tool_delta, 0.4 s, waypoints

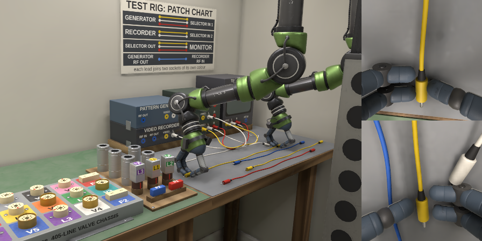R 423 413 1395, 1 100 8, -67 -5 74, 15, tips 0 -16 127, 12 16 131, -12 17 130. L 38 416 1045, -9 100 -2, 67 5 -75, 10, tips 0 14 125, 12 -15 128, -12 -13 128. Base. Camera 413, 1 21 98, 100 -3 0

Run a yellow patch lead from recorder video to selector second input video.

R500500508500499500489t500503502i500493500m500491500 L501499504500500500490t500491498i500508498m500508497 B500500500
